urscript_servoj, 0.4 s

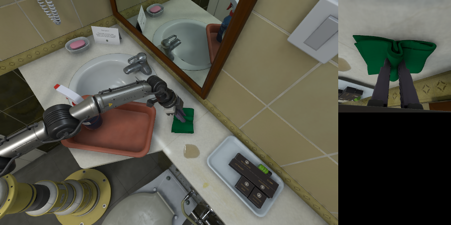R joints -35 72 2 27 -23 58 49, 653 363 874, 51 -5 -86, 10 100 0, 13. Camera 566 47 1538, 3 45 -89, 100 7 7
servoj([-0.6134, 1.2521, 0.0265, 0.4733, -0.4022, 1.0078, 0.8605])
rq_move(213)

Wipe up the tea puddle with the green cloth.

servoj([-0.5280, 1.1130, 0.1240, 0.6290, -0.3963, 0.8727, 0.8191])
rq_move(233)
